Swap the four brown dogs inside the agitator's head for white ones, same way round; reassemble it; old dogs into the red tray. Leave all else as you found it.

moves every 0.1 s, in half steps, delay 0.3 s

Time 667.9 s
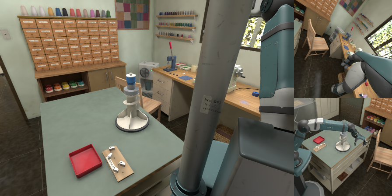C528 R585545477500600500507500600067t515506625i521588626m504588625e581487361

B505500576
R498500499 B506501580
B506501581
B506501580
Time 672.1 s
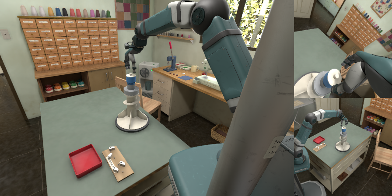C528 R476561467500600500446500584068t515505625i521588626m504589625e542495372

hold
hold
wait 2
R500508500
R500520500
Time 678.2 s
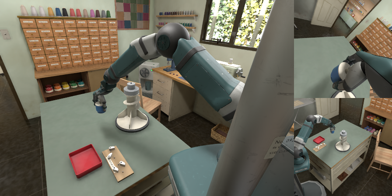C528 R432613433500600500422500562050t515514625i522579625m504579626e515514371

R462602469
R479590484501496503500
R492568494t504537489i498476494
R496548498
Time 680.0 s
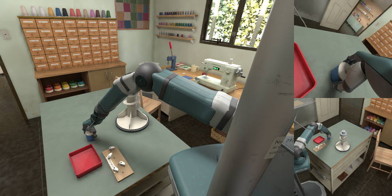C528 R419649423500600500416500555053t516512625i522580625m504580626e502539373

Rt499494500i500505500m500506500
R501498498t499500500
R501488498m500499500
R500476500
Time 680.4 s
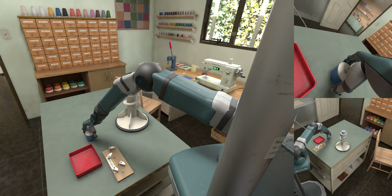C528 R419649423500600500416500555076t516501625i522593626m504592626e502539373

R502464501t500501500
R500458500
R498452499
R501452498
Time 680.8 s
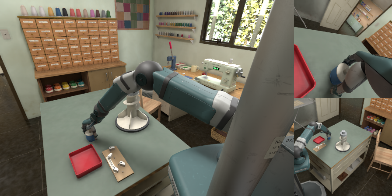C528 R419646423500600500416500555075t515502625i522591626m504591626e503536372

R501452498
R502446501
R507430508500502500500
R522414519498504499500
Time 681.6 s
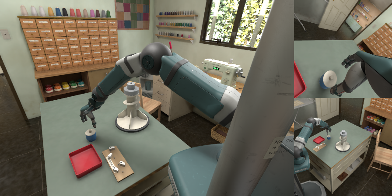C528 R422621425500600500418500557074t515503625i522591626m504591626e511518370

R589416570498518499500
R590416573498518499500
R591416574500518500500
R591416574500518500500
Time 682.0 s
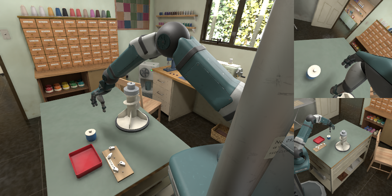C528 R438602438499600500425499566074t515503625i522591626m504591626e523506371

R592420572498520499500
R593426575498520499500
R589448570501518498500
R579472562501514498500
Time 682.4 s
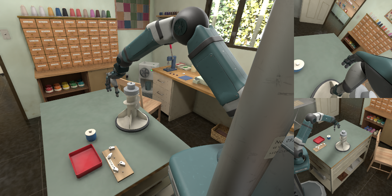C528 R456585452499600500434499575074t515503625i522591626m504591626e534499371

R557490544500512500500
R537498530500508500500
hold
R508500506
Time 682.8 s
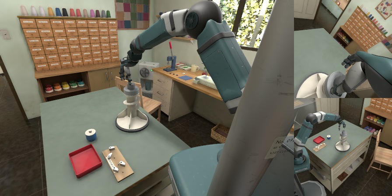C528 R473576465500600500444500583074t515503625i522591626m504591626e540497373

hold
hold
hold
hold
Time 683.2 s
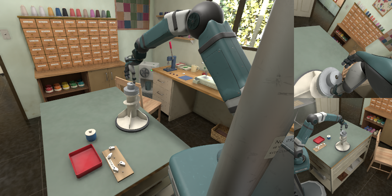C528 R476576467500600500446500584074t515503625i522591626m504591626e541497374

hold
R500510500t500503500i499496500m500495500
R502522501
R500538500t500503500i500496500m500495500
R500544500t500503500i500496500m500497500
R500540500t500503500
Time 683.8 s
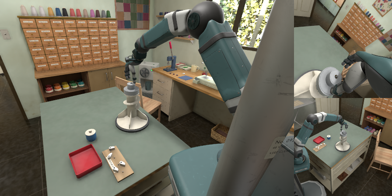C528 R476577468500600500446500584070t515504625i521589626m504589626e540498375

R500528500t500503500
R500514500t500505500i500497500m500497499
Rt500502500i500499500m500499500
Rt500508500i500494500m500497500
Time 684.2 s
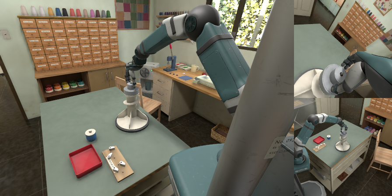C528 R476585468500600500446500584063t515507625i521585626m504585626e539499377

Rt500499500i500501500m500501500
hold
hold
hold
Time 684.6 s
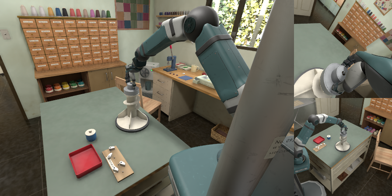C528 R476586468500600500446500584054t515513625i521581626m504583626e539500377

hold
R502500501t500504500i500496500m500495500
hold
Ri500495500m500495500
Rt500504500i500495500m500495500
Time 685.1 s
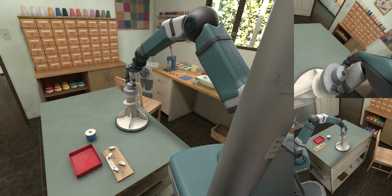C528 R476586468500600500446500584059t515510625i521583626m504583625e539500377

Rt500504500i500495500m500495500
Rt500504500i500495500m500495500
Rt500499500i500499500m500495500
Rt500502500i500498500m500499500
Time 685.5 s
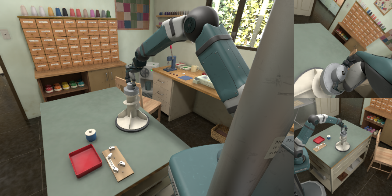C528 R476586468500600500446500584047t515515625i521577626m504576625e539500377

Rt500508499i500496499m500499499
Rt501514498i500492499m500498499
Rt501515498i500492499m500497499
Ri500490498m500495499
R501498498t501514498m500494499
R500490500
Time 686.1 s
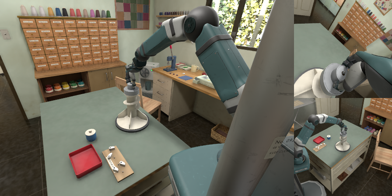C528 R476586468500600500446500584044t515516624i521575626m504575625e539500377

R500482500
R500472500
R501466498
R500452500
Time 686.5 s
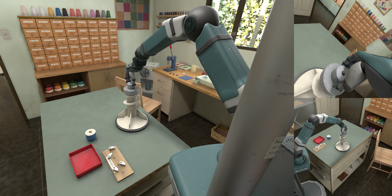C528 R476584468500600500446500584043t515516625i522575625m504574625e539499376

R500442500
R500436500
R500438500
R502452501
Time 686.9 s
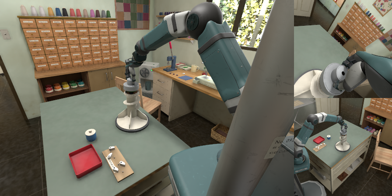C528 R476575468500600500446500584043t515516625i522575625m504574625e541497374

R500468500
R502484501
hold
hold
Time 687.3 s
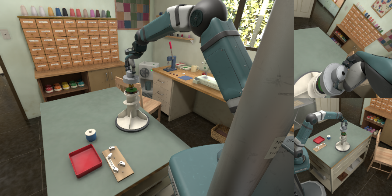C528 R476565468500600500446500584043t515516625i522575625m504574625e542495372

R498500499
R500500500
R500500500
hold
hold
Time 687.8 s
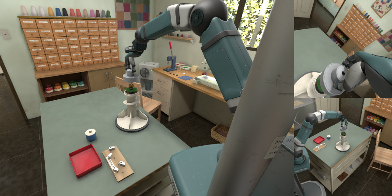C528 R476565468500600500446500584043t515516625i522575625m504574625e542495372

R512498493500502500500
R526498481
R551502467500504500500
R570512454500506500500
R586542443500508500500
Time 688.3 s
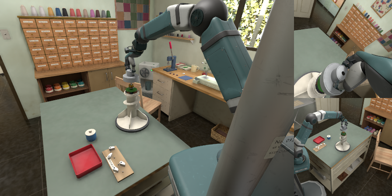C528 R478565467500600500446500584043t515516625i522575625m504574625e544493371

R590572440500510500500
R580600447498508499500
R567616456498506499500
R560626462498506499500
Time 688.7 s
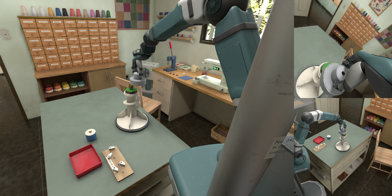C528 R492571457500600501450499587043t515516625i522575625m504574625e552486361

R559628464500508500500
R560626462500508500500
R560626462498508499500
R554626466498506499500
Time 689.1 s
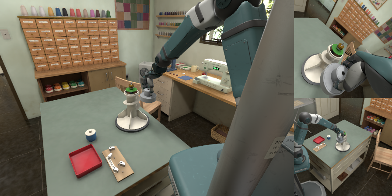C528 R506594448500600500455500589043t515516625i522575625m504574625e553487363

R547624471500506500500
R534614480500504500500
R521598488
R511572496500502500500
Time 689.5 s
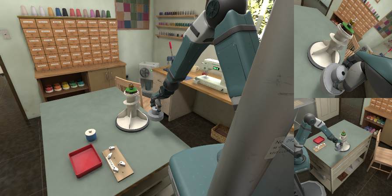C528 R517620440500600500460500592043t515516625i522575625m504574625e550494375

R504550500
R500534500
R500526500
R500514500
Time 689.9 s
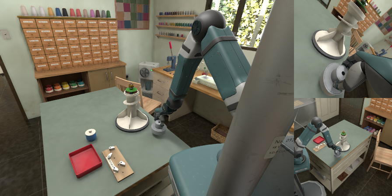C528 R521639438500600500462500592043t515516625i522574625m504574625e547504385

hold
hold
Rt501511498i499493499m501496499
Rt500504500i500498500m500499500
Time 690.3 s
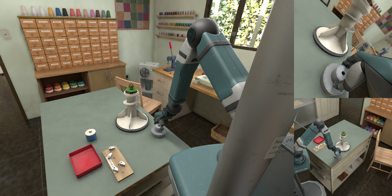C528 R521643438500600500462500592043t515516625i522574625m504574625e546507388

Rt500499500i500501500m500501500
R498500499t500497500i500503500m500503500
Rt500495500i500505500m500505500
Rt500490500i500511500m500513500
Rt500493500i500509500m500510500
Rt500497500
hold
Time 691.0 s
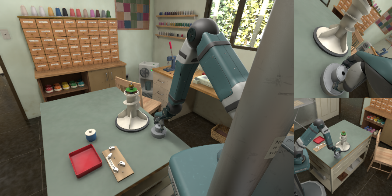C528 R520643438500600500462500592052t515512625i522579625m504578625e545507388

R500490500
R500476500
R500456500
R500446500
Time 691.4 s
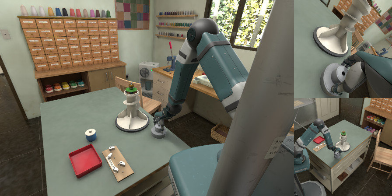C528 R520643438500600500462500592065t515507625i522586625m504587625e546506387

R502450501
R503464499
hold
R500494500
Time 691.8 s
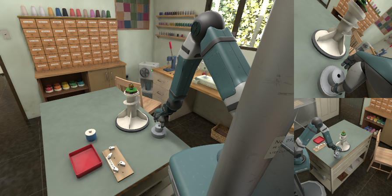C528 R520634438500600500462500592065t515507625i522586625m504587625e548499381

hold
hold
hold
hold
hold
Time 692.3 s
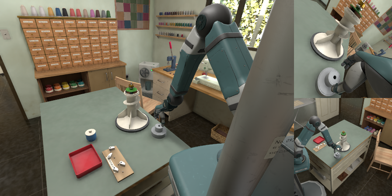C528 R521631438500600500462500592065t515507625i522586625m504587625e549498380

Ri499501500m500499500
Rt500496500i498506501m500487496
Rt500489500i496513500m501466479
Rt500484499i495515499m502461461
Rt500485498i496512497m502473459
hold
Ri499503499m501497489
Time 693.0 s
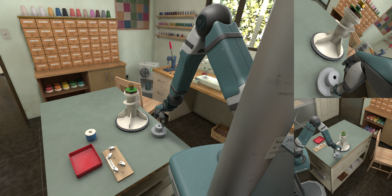C528 R521631438500600500462500592065t515497625i518599626m505554605e549498380

Rm500499494
hold
Rt500504501i500495501
R499490502t500517502i500488502
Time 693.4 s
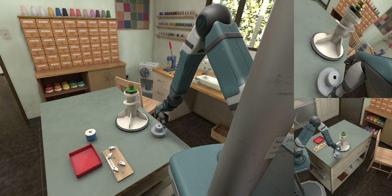C528 R521631438500600500462500592072t515488623i515606623m506543577e549498380

R497478501i500486501
R493458506501502503500t500513500i500486500
R483438512501506507500t500509499i500488500
R467424524501514516500t500511499i500487500
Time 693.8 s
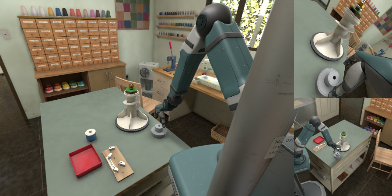C528 R520629438500600500462500592053t515501625i515595625m506543575e549497378

R453418535500522524500t500504500i500497500m500500499
R443416542500526529500t500510500i500491500m500500498
R440414543499526530500t500504500i500495500m500500499
R440414543501526531500t500503500
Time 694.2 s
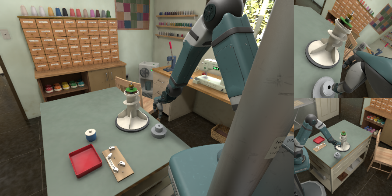C528 R514615443490599501471496596035t515512624i515581625m506543575e551491371

R439416544500524533500t500501500i500498500
R439418544498524532500t501511499i501488498m500500499
R438416544497524534500t500501500i500499500m500500501
R438420542497524534500t500499500i500503500
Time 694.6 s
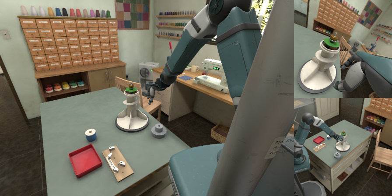C528 R501597452468595504490492599028t515516624i515576625m506543574e552488366

R437426541496522536500
R440444543497520534500
R446466539496518531500i499501500
R458488529497514525500
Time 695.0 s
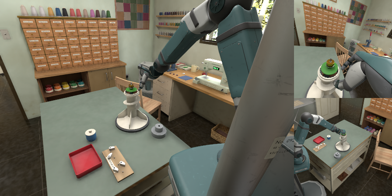C528 R487580461448585509508495600026t515518624i516575625m506543574e550488365

R472498518499510517500
R487500509499506511500
R496500505
R499500502500500500500
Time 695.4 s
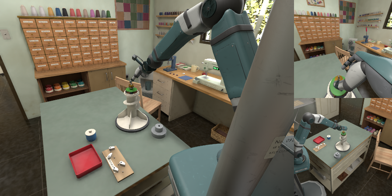C528 R478576467435575513519499598027t515518624i515576625m506543574e547491368

hold
hold
R503500499
hold
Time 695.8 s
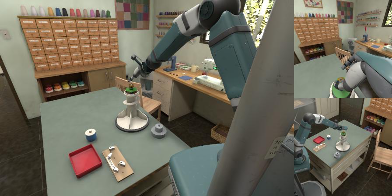C528 R477576468434574513520500598027t515518624i515576625m506543574e547491368

R502500501
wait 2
R501510498
R503522499
R503536499
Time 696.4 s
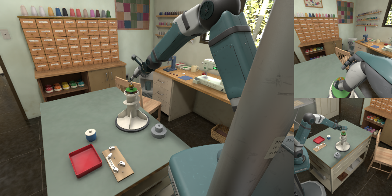C528 R477576468434574514520500598027t515518624i515576625m506543574e547491368

R500542500
R500538500
R500528500
hold
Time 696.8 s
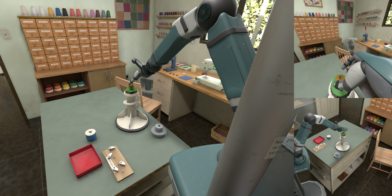C528 R478582468434574513520500598027t515518624i515576625m506543574e545493371

R500504500
hold
hold
hold
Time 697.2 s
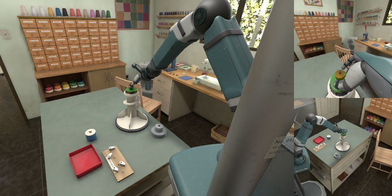C528 R477586468434574514520500598027t515518624i515576625m506543574e544494372

Rt500505500i500496500
hold
Ri500496500
Rt500504500i500496500
Ri500496500
Rt500503500i500496500
Rt500499500i500496500
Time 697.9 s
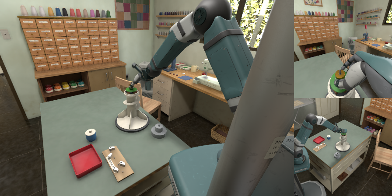C528 R478586468434574514520500598020t515523624i515572625m506543574e544494372

Ri500496500
Rt500501500i501500500
Rt501516496i502486496m500500498
Rt503529491i504474490m500500497
Rt503529490i504472489m500500497
R500500500t502529490i504472489m500500497
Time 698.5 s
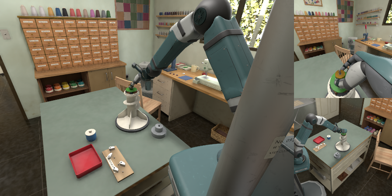C528 R478586468434574514520500598016t515525624i516567625m506543574e544494372

R502502501t503530489i504471488m500500497
R497500501498490486500m500500497
R493496506496472461500t504534486i502467484m500500497
R489496506496456443500t504537484i502463481m500500497
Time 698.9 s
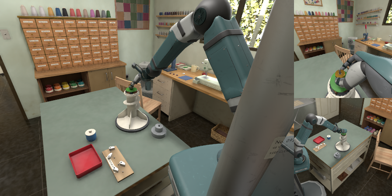C528 R478586467434574513520500598013t515527624i519566625m506543570e544494373

R489496506499448440500t505538483m500500497
R489498504504444444500m500500497
R490500502510442450500t506538483
R489500499515440454500m500501498
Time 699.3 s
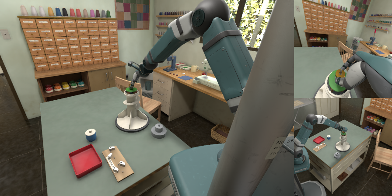C528 R477586468460592498494500600012t515527624i516566625m506543566e543496374

R490502498518440458500
R491502496521440461500
R494504495524440463500
R494504493530438465500
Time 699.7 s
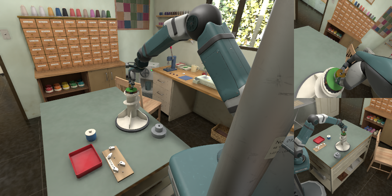C528 R476585468494600498454499589013t515527624i516565625m506544564e540499376

R495504491535438468500
R497504492529452476500
R498504495517476488500
hold
